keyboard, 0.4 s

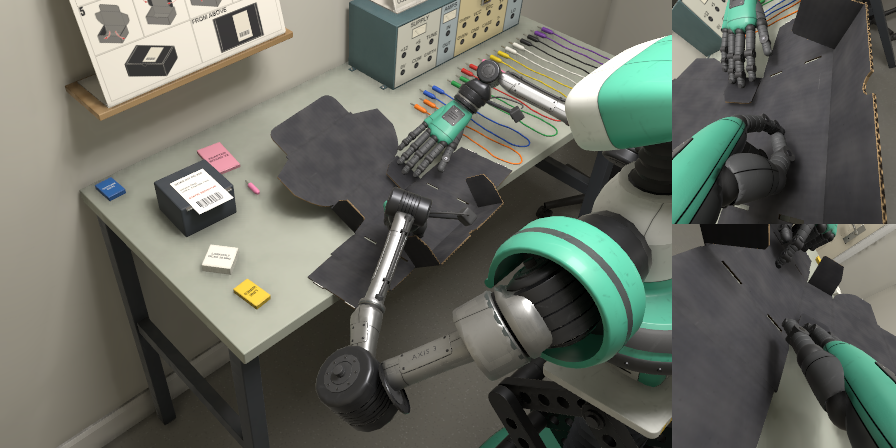R 214 1016 1289, -28 96 9, -64 -11 -76, 29, tips 56 104 74, 27 143 97, 5 153 102, -18 145 97, -40 122 86. L 140 1002 1014, -3 100 3, -12 3 -99, 0, tips 33 -78 94, 26 -109 121, 5 -40 64, -10 -37 58, -21 -37 55. Base. Camera 1862, 0 68 73, 100 0 0

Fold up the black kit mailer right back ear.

R> d31 r21 s18 k11 e8 j1 x1 middle 1 -1 1 ring 0 2 -2 little 1 0 1 L> index 3 -1 0
